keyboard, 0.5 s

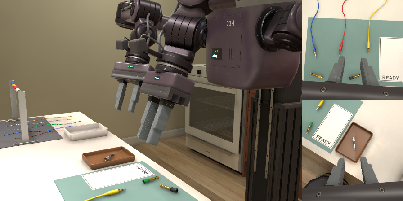R -71 168 786, -23 90 -38, -90 -6 42, 30. L -5 169 531, -34 91 -22, -46 4 89, 30. Camera 298, 0 19 98, 100 0 0

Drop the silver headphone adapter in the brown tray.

R> d2 r5 w5 i1 L> d3 r3 s1 k1 j1
